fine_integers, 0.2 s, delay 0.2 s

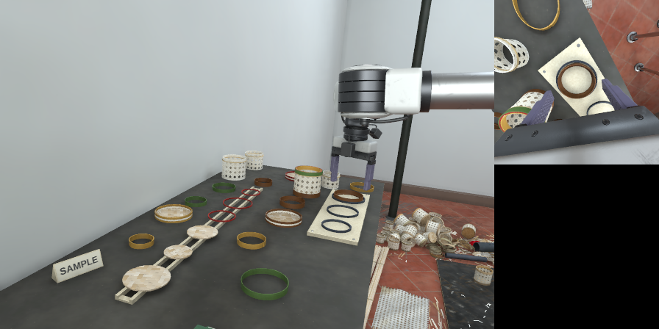R 676 -295 60, 0 1 -100, -97 26 1, 92. Base. Camera 459 748 357, 45 -86 -25, -88 -47 5
67579,-29508,6008,19127,-24920,-105,9172,0,0,0

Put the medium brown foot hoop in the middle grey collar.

72307,-24864,11026,19132,-24920,-121,8172,1,0,0
